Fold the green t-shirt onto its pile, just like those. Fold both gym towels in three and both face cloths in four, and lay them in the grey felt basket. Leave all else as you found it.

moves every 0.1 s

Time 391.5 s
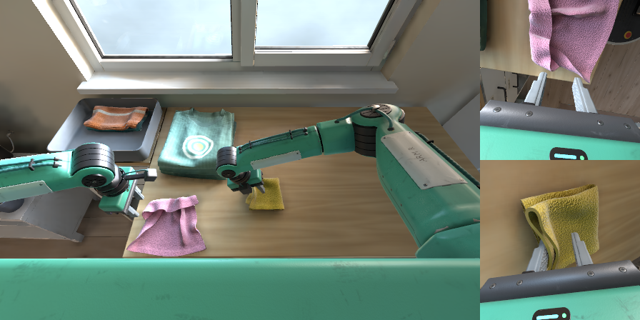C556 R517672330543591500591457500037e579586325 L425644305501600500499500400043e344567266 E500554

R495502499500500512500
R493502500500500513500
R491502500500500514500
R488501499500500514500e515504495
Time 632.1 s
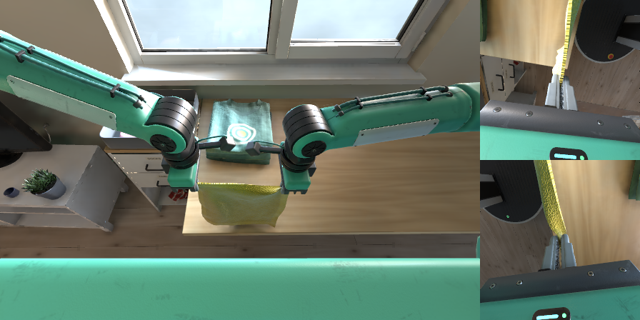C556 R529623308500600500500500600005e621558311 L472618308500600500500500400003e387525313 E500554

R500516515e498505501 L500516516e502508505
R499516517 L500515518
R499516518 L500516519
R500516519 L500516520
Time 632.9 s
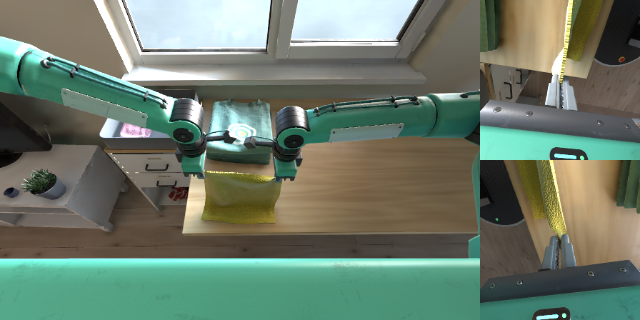C556 R529638325501600499500501600005e619564313 L472633326500600500499500400003e390535318 E500554

R500514520 L500514521e507510506
R500514520 L500515521e508508506
R500514520 L500515521
R500514520 L500514521
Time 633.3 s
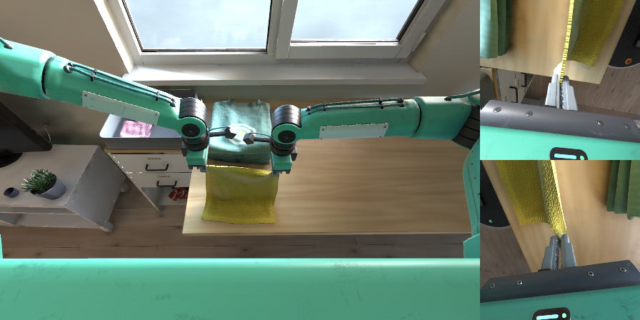C556 R529645334501600500500500600005e617568314 L472640336500600500499500400003e392539320 E500554

R499514520e493505504 L500514521
R499515520e492506504 L500514521
R500514520e492506504 L500514522
R500513520 L500514521
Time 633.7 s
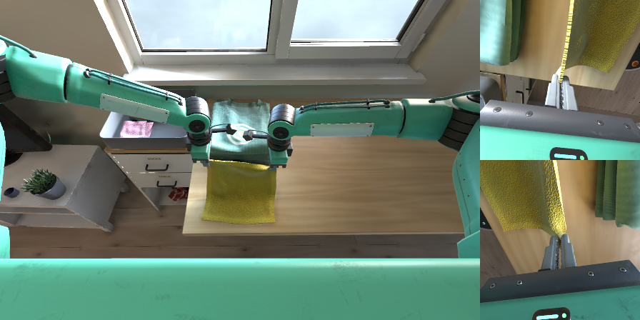C556 R529651342501600500500500600005e613570315 L472646345500600500499500400003e395545322 E500554

R500512519 L500513520
R499510517 L500511518
R499508514 L500509514
R500506511 L500507511
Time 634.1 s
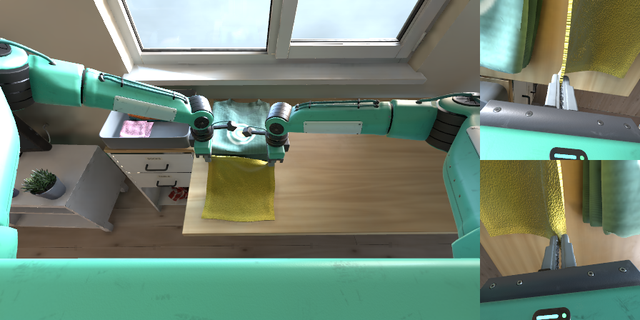C556 R529657351501600500500500600005e610573316 L472653354500600500499500400003e398549323 E500554

R500505508 L500505509
R500503505 L500503505
R500501503 L500501502
R500500501 L500500501
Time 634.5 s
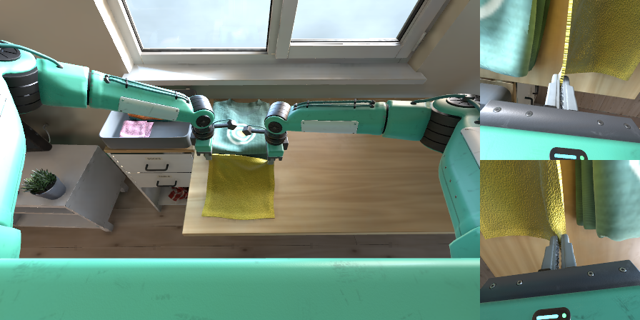C556 R529659354501600500500500600005e609574317 L472654357500600500499500400003e399551324 E500554

hold
hold
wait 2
R500499498501500501500 L500499497
R500499496 L500499495501499500500e500498500
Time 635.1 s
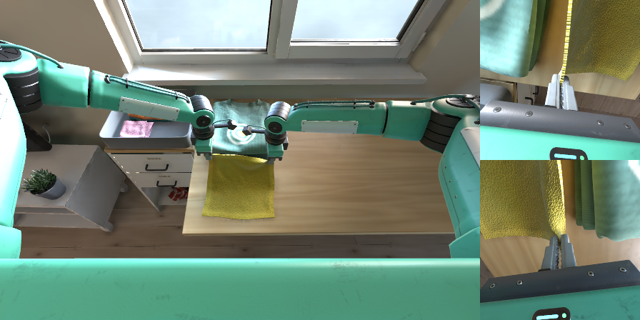C556 R529659354500600501500499600005e609574317 L472655357500600500499500400003e399551324 E500554

R500499493502500500500 L499499492503499500500e501495500
R499499490504500500500 L500499489504500500500
R499499488506500500500 L500499485505500500500
R499499486506500500500 L499499482506500500500
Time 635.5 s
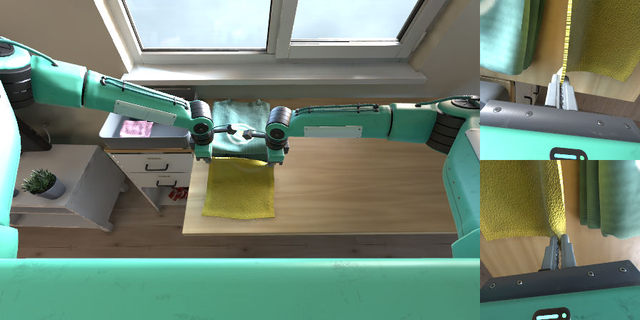C556 R529658351500600506500494600005e611574316 L472654353500600506500506400003e398548323 E500554

R500501484507500500500e505499497 L499500479508500500500
R500501482508500501500 L499500477509500500500e493506497
R499500481509500501500 L500500476509499500500e489514496
R499502481509500500500 L500500477509499500500e492513497
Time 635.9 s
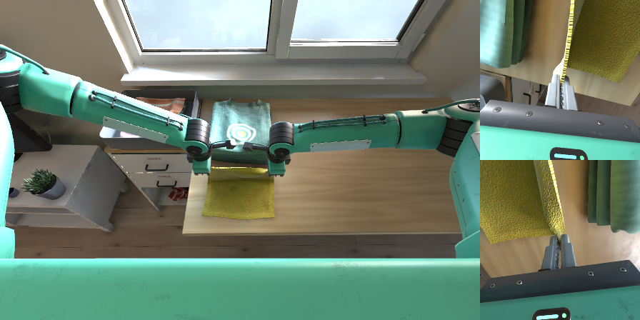C556 R529659344499598518500482598005e614574314 L472655343500598518500518402003e394551322 E500554

R500503482509500500500 L500501478509500500500
R500503483510500500500 L500503478510500500500
R500504482510501500500 L500506477511500500500
R500506482510500500500 L499509477511500500500
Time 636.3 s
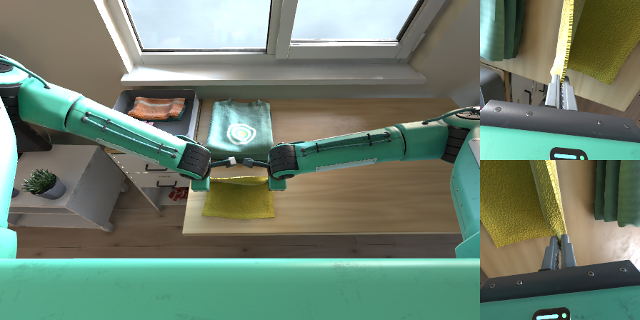C556 R528661336499595532500468595005e616578312 L471657333500594533500533406003e393556322 E500554

R500507483510500500500 L500511479510500500500
R500509483510500500500 L501512480510500500500e501529500
R500509484510500500500 L500512481510500500500e498536496
R500509485509500500500 L499513482509500500500e499535495
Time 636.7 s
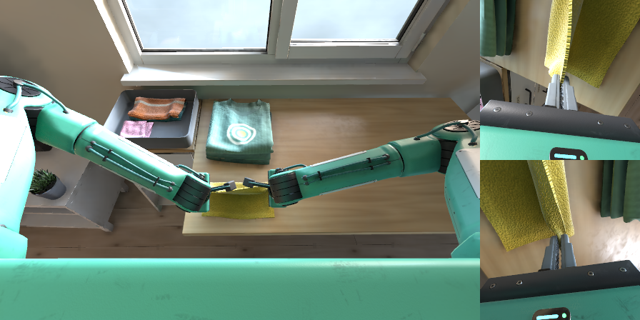C556 R528665329499589545500455589005e616585310 L471662326500589545500545411003e394568321 E500554

R499510485508500500500 L499514483508500500500e500536493
R499511486508500500500 L500515484507500500500e498538490
R500511488507500500500 L500515486507500499500e499532491
R500510489506500500500 L500514488506500499500e500527491
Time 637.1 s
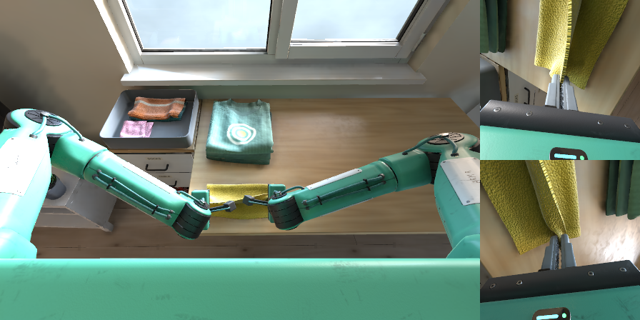C556 R528670323499583556500444583005e614593308 L471669318500583556501556417003e393584318 E500554

R500508491505500500500 L500511490505500500500e499525490
R500506494504500500500 L500509492504500500500e497520491
R500505496 L500506495503500500500e499513494
R500503497501500500500 L500503497
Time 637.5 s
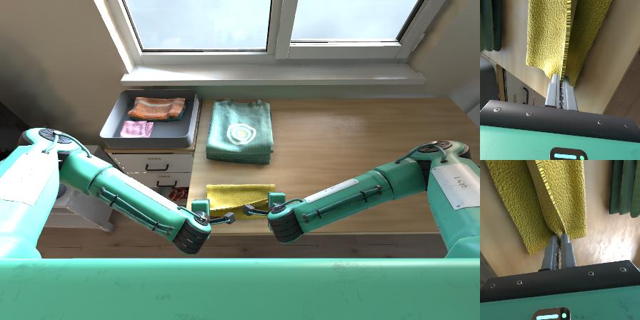C556 R528673320499579561500439579005e613597307 L471673315500580561501561420003e393593314 E500554

hold
L500500499
hold
hold
R500499498501500499500 L500499498501500500500
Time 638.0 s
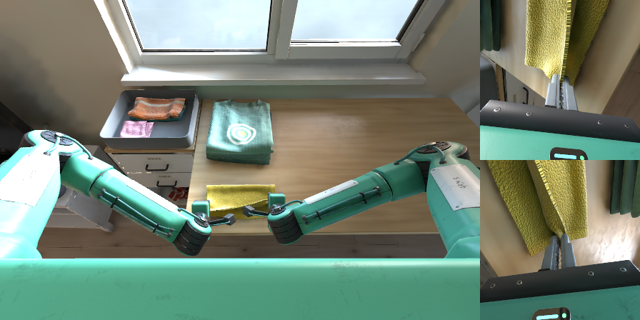C556 R528674320499579562500438579005e613597307 L471674314500579561501561421003e393594314 E500554

R500499497500501499509 L500499498501500501511
L500499497500500501500
R500499498498500500512 L500499498498500500517
R500500498497500500500 L500499498497500500500
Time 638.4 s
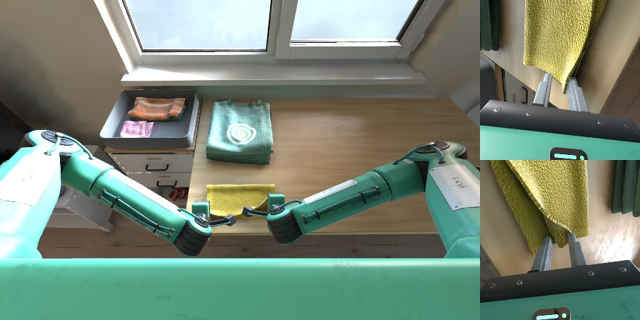C556 R528674319500580560500440580026e612598307 L471674314500580560500560420026e393594314 E500554

R500502497496500500510 L500499497496500500510
R500501496493500500500 L500499496493500500500
R500499495491500500500 L500498495491500500500
R500499497493500500500 L500499496493500500500
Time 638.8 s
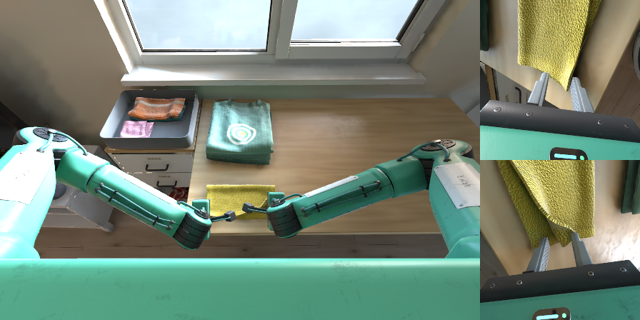C556 R528674318500586551500449586036e613596307 L471674312500586551500551414036e392591314 E500554

R500499498496499500500 L500500498497500500500
R500500499497500500500e499495503 L500500499498500500500
R500500499497500500500 L500500499497500500500
R500500498496500500500 L499500498496500500500
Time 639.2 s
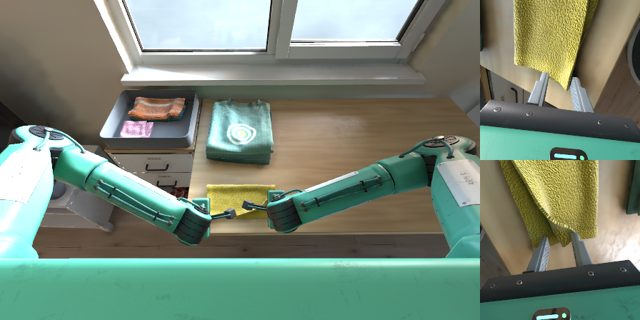C556 R528674318500588547500453588036e613594308 L471674312499588548500548412036e391590314 E500554

R500501497494500500500 L500500498495501500500
R500501497492500500500 L500501497494501500500e498492502
R500501496491500500500 L500502496493500500500
R500501493491500500500 L500501494492500500500
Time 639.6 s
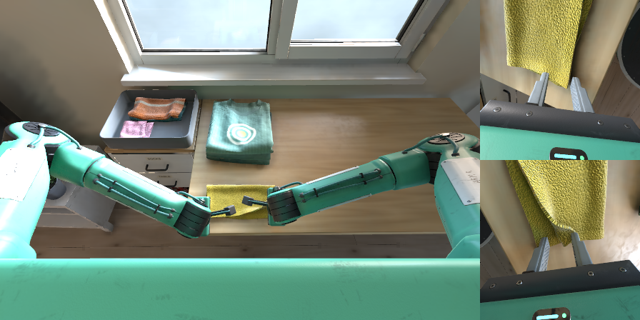C556 R528675316500594535500465594036e614592309 L471675311500593538500538407036e390588315 E500554

R500502491489500500500 L500501493491500500500
R500501490488500500500 L500501492489500500500
R500501487487500500500 L500501492488500500500
R501501479486500499500 L500501490488500500500
